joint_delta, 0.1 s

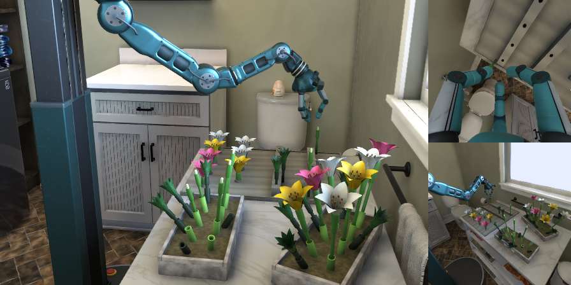R joints -16 47 67 -15 -65 -159, 702 143 165, 20 3 -98, -98 8 -20, 27, tips 0 -22 152, 19 11 152, -19 11 153. Torso joints 673. Base. Camera 527 -1429 585, -10 94 -32, 99 10 0

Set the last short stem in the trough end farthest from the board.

R484558361506581480501t500500500i500500500m500500500
